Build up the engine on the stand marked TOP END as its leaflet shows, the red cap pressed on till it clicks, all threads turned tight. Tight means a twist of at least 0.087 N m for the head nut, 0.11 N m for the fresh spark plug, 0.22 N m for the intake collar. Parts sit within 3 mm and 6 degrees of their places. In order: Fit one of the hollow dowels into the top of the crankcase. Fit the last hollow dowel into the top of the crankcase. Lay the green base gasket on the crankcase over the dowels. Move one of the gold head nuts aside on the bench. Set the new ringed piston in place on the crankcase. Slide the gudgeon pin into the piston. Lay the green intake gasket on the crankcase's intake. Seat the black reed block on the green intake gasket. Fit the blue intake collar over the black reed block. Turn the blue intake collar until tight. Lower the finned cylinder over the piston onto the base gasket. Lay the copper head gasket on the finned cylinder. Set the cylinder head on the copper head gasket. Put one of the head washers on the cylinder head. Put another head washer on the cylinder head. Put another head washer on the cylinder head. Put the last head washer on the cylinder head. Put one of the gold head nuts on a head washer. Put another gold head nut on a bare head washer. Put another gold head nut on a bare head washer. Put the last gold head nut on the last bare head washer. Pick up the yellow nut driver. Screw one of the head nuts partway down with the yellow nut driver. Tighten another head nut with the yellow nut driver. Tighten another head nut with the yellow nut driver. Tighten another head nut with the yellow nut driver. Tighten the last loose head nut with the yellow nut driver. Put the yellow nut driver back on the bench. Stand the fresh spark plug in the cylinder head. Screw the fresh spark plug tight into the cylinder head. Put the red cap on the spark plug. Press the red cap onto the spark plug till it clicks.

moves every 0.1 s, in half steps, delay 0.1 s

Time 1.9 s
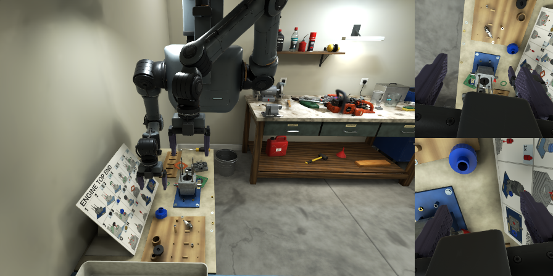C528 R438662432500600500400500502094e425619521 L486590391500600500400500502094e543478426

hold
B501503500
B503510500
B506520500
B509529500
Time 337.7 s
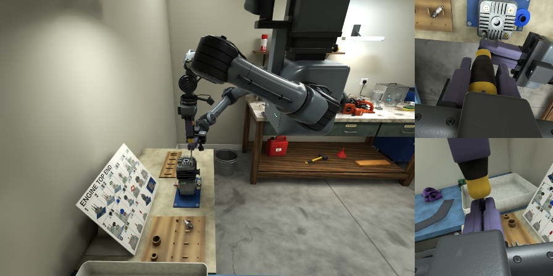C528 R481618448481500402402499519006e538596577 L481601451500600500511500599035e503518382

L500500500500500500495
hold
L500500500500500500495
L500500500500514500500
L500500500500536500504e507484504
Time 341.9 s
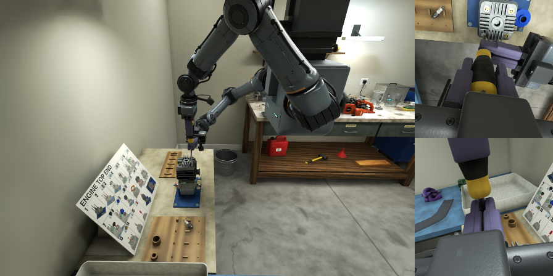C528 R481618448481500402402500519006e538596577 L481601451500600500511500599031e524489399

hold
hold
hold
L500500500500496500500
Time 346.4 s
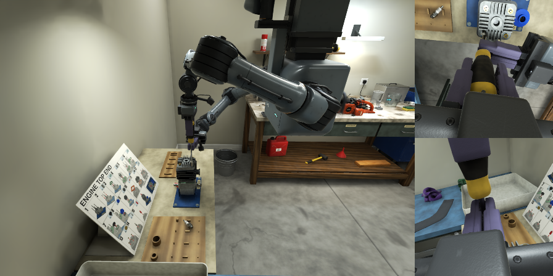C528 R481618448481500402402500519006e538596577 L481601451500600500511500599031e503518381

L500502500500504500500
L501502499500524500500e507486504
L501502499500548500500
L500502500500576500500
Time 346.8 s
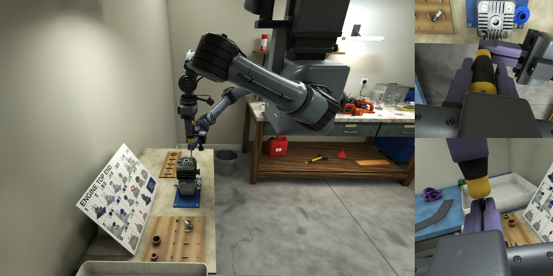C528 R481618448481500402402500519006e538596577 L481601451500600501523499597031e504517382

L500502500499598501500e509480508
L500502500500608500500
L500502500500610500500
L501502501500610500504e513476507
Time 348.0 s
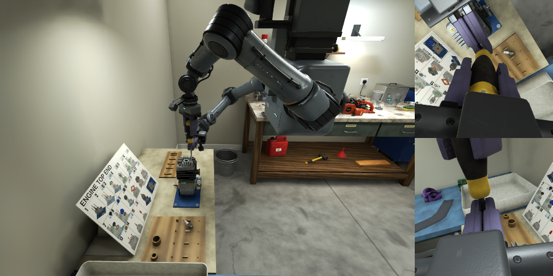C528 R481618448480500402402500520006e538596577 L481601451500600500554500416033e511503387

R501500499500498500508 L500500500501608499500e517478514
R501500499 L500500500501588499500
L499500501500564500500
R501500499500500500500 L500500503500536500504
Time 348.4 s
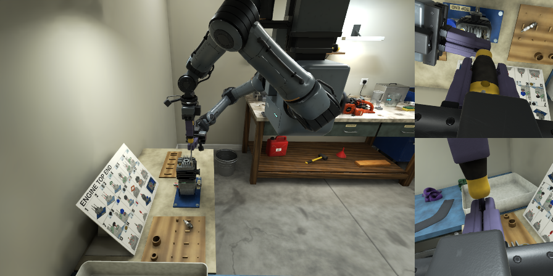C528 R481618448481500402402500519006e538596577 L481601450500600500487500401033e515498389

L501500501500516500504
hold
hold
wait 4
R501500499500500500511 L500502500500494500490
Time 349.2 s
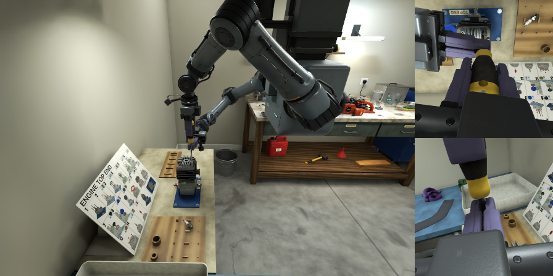C528 R481618448481500402402500519007e538596577 L481601451500600500478500403033e515498390

L500502500500488500500
L500502500500490500500
R501498499 L500500500
R501490499 L500492500
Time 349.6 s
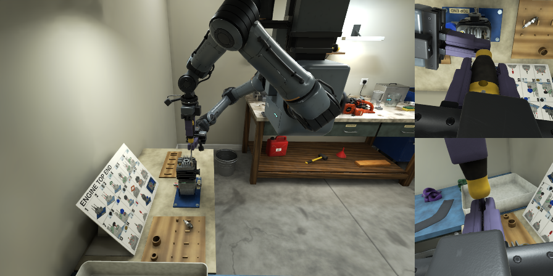C528 R481618448480500402402500520007e538596577 L481601451500600500483500401033e515498390

R497480500 L500480500
R496470502e493482507 L499468499
R499464501 L497462500500494500500
R494472500 L493470502500470500500
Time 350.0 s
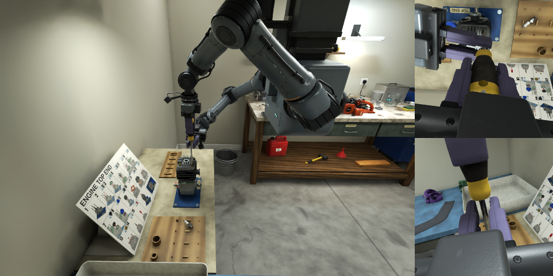C528 R481614448481500402402500519018e537594578 L481597451500600500483500401033e517496389

R489486500 L489484500500442500500e497504497
R483494500 L484494499500420500500e489514497
R483498500 L482500502500406500500e482520496
R483500500 L482500502500400500500e479524496
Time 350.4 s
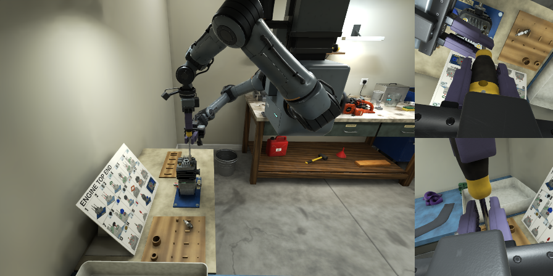C528 R479610448481500402402500519018e536592578 L479593451500600500523500403033e516497388

R482502502 L482500502500398500500e480526498
R479502502 L482500502500398500500e482526499
R480500500 L480500500500398500500e480524500
R480500500 L480500500500398500500e482524502
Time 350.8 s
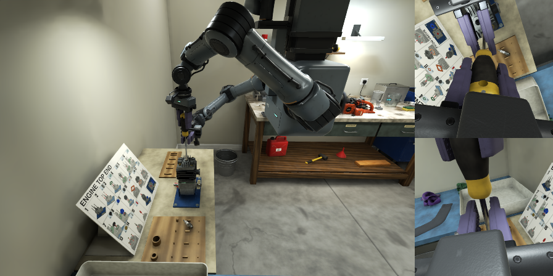C528 R475610448481500402402500519018e534593577 L475593451500600500584500446033e512503388

R482502502 L482502502500398500500e483524503
R482502502 L483502500500398500500e492510509
R480500500 L480500500500398500500e496504510
R480500500 L480500500500398500500e499500513
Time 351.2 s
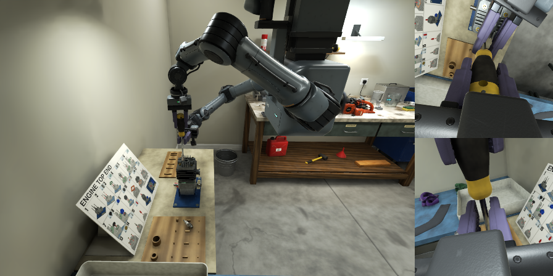C528 R470610449481500402402500519018e532592575 L471594451500600500598500520033e509507388

R482500502 L482500502500400500500e496506510
R484500502 L483498500500410500500e493510507
R486500500 L486500500500424500500e497502509
R490500499 L492500500500444500500e500498508
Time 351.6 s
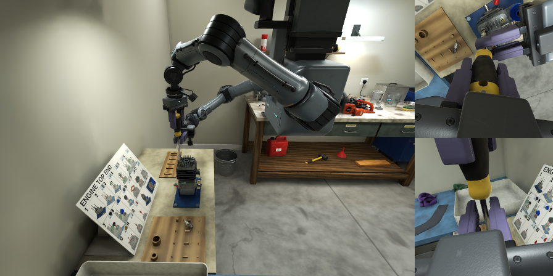C528 R466610449481500402402500519018e531592574 L467594451500600500559500581033e508508390

R494500500 L494500500500464500500
L497500500500482500500
R499500501
hold
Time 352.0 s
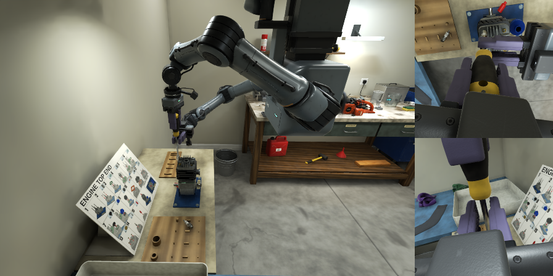C528 R465610449481500402402500519018e530592573 L465594451500600500532500595033e508508391

hold
R501506499500500500503 L501506493504500498500
R506512497 L501510484508500500500
R507516496 L502516477513500498500
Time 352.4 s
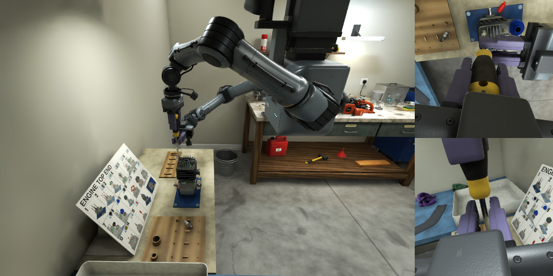C528 R465611449481500402402500519018e530593573 L465595450501600502531498595033e507509390

R507516496 L504516476516500498500
R506516497 L504514476514500497500
R506514497 L502512480511500497500
R503518500 L500510486510500498500
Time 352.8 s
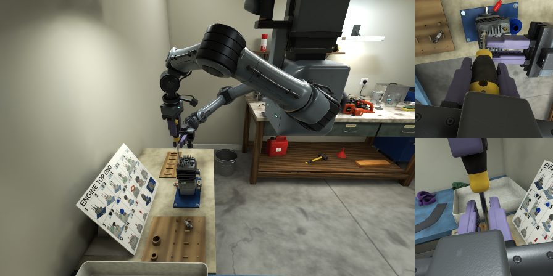C528 R467614448481500402402500519018e531594572 L466598445502599512531487594033e507513377

R501522501 L497508489507500498500
R501516501 L498506490504500498500
L500504497501508501500
L500502506502542507500e504486507
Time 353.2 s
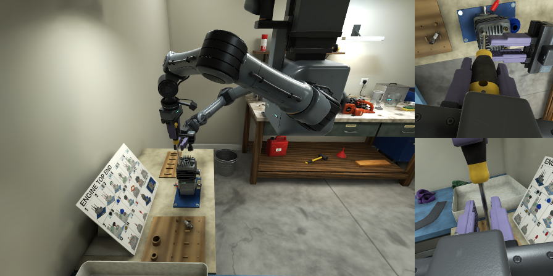C528 R467618448481500402402500519021e531596572 L466600443503598517532483593033e507515371

L502502513502576513500
L505502513505592515500
L503502511506596517500e510478512
L503502508507596515500e513476510
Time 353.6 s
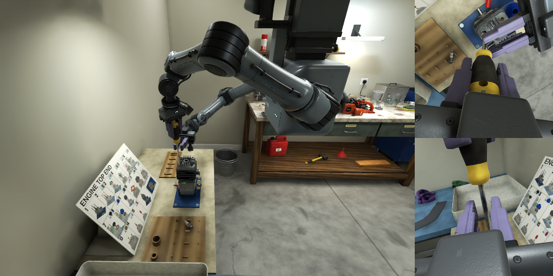C528 R467618448481500402402500519021e531596572 L466600445503599516578488561033e508512374

L503502506507598515500e512480508
L502504504507596515500
L502504504505596515500
L500504503506596517500e513478512
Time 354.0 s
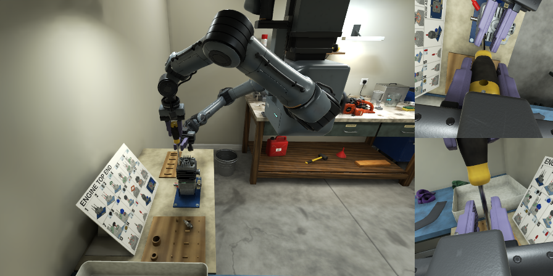C528 R467618448481500402402500519021e531596572 L466600445504599517600497493033e511507377

L500504503506596517500e509486505
L500504503506596517500
L500504503506596520500e498504496
L500504503507596518500e497506489
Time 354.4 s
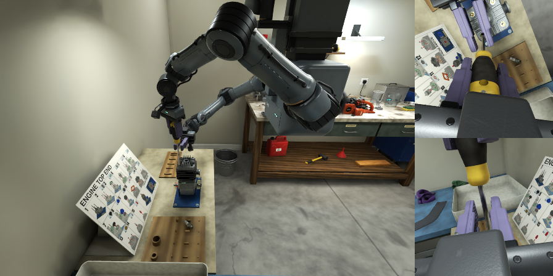C528 R467618448481500402402500519021e531596572 L466600445505599516569508428033e513503380

L497504503507596518500e497506489
L497504506507596518500e497506492
L499504504507596518500
L500504506507596518500e500502494
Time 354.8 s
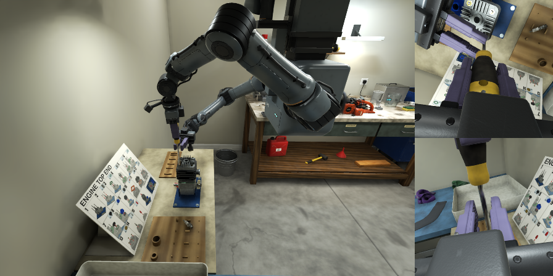C528 R467618448481500402402500519021e531596572 L466600445505599515503515401033e512503380

L500502508506596517500
L500502511503598517500e497504506
L503502514500598514500e499498516
L503502514499596513500e498498520
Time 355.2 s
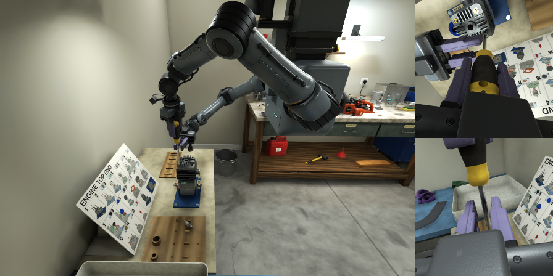C528 R467618448481500402402500519021e531596572 L466600446503599512434511426033e513502382

L503504514497596511500e502494527
L502504513496598510500e501496525
L503504511496598510500e502494527
L502506510495596509500e502496524
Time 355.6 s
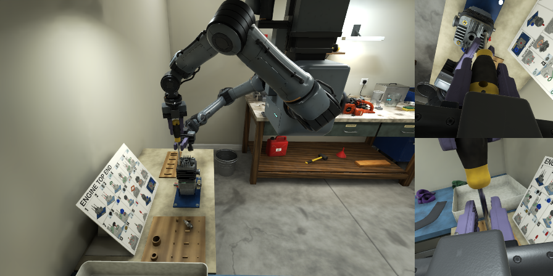C528 R467618448481500402402500519021e531596572 L467599449502600506401503490033e513501389

L500508511496596507500e502498527
L500508508494598506500e502498524
R500500500500500500487 L500510508494598506500e505494527
L499510504497598506500
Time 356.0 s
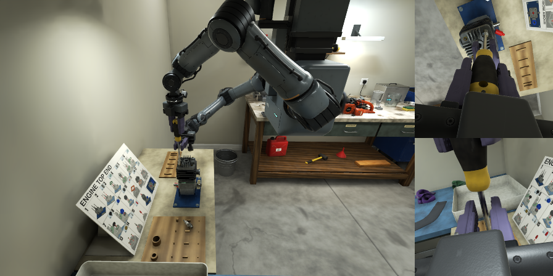C528 R467618448481500402402500519021e531596572 L467599451501600501419501559033e514499395

R501500501 L499510501500598503500
R501500501 L500510500501598501500
L500510500501590501500
L501510501500556503500
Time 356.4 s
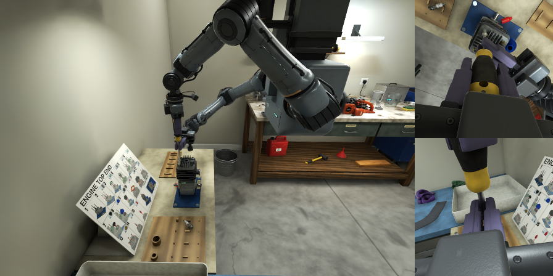C528 R467618448481500402402500519007e531596572 L467599451501600500480500598033e517496400

L501510501500520503500
R501500499500500500497
R501500499
R501500499500500500511 L500510500501498501500
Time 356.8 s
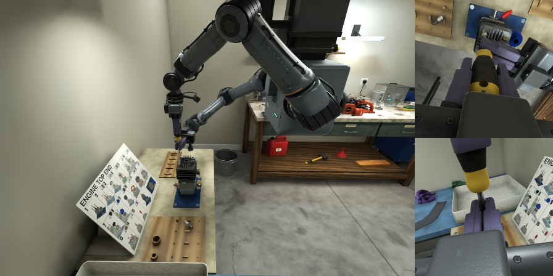C528 R467618448480500402402500520006e531596572 L467599451500600499497501600033e519494402

L500506500501492501500
L500502500501484501500
hold
R501496499 L500500500
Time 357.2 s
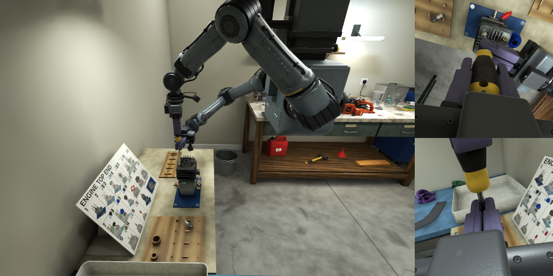C528 R467618448481500402402500519013e531596572 L467599451500600500491500600033e519494401

R500482500 L500490500
R499466501 L499476501500496500500
R499462501 L499468501500482500500
R499468501 L499472501500466500500
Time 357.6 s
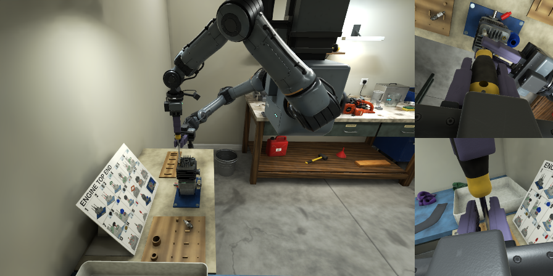C528 R467613448480500402402500520017e531594573 L467596451500600500487500599033e520493400

R499484501 L499484499500438500500
L500494500500414500500
R497500500 L500500500500402500500
R497500500 L497500500500400500500
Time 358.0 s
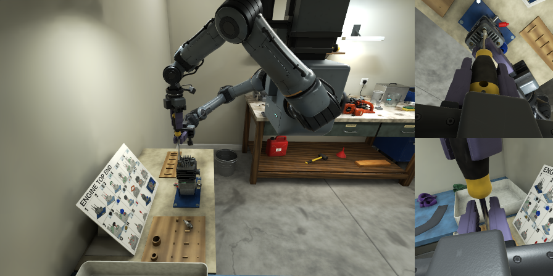C528 R467610448480500402402500520017e531593573 L467593451500600500439500580033e519494398

R497500500 L497500500500398500500
R499502501 L500500500500398500500
L499500501500398503500
R497500500 L497500500500398500500
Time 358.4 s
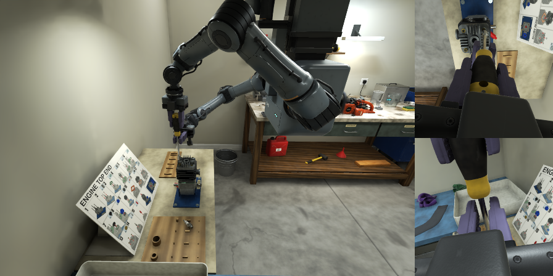C528 R466610449480500402402500520017e531593573 L467593451500600500401500515033e514499394

R497500500 L499500499500398500500e484520490
L500500500500398500500
L499500501501398501500
R497500500 L499500501500398500500
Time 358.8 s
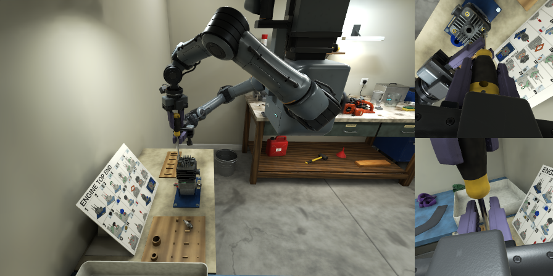C528 R466610449480500402402500520017e531593573 L467593451500600500419500441033e510504392

L500500500500396500500e491516497
R499500499 L499500501500398500500e500502500
L497500500500398500500e503496503
R499500499 L497500500500398500500e500498500
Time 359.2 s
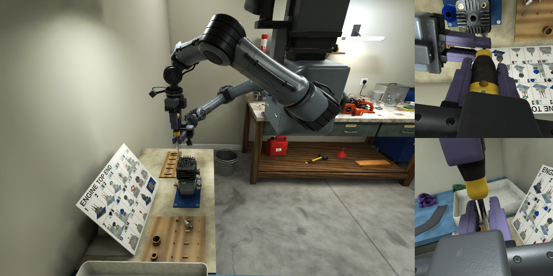C528 R466610448481500402402500519017e530593573 L466593451500600500484500401033e508507390

L500500500500396500500e500500500
L500498500500396500500e500502500
L499500501500398500500e500500500
R497500500 L497500500500398500500e499500501
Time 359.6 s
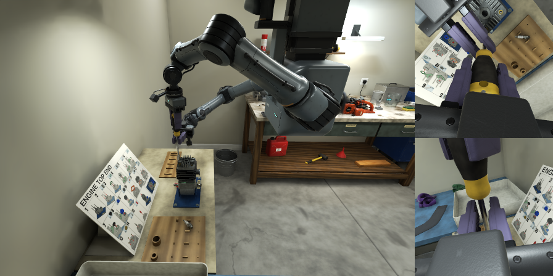C528 R465610448481500402402500519017e530593573 L466593451500600500558500419033e508507391

L497500500500398500500e501496501
L500500500500398500500
L500498500500398500500e501500501
L500500500500396500500e501500501
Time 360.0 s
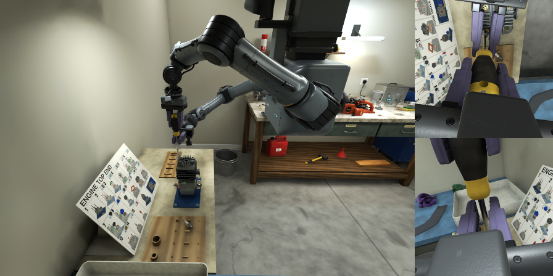C528 R465610448480500402402500520017e530593573 L466593451500600500599500483033e508508391

L500500500500396500500e501498501
R499500501 L497500500500398500500e499500501
L497500500500398500500e500498503
L499500501500400500500
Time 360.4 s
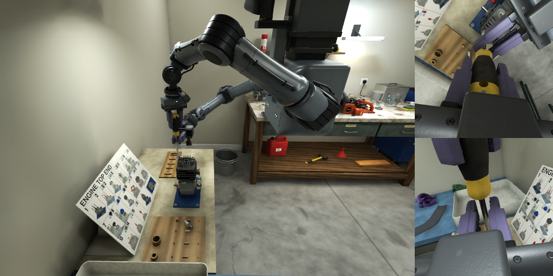C528 R465610448480500402402500520017e530593573 L465593451500600500582500557033e508508391

L500500500500408500500e500502500
R499500501 L500500500500422500500e503496500
L500498500500444500500
L500500500500462500500
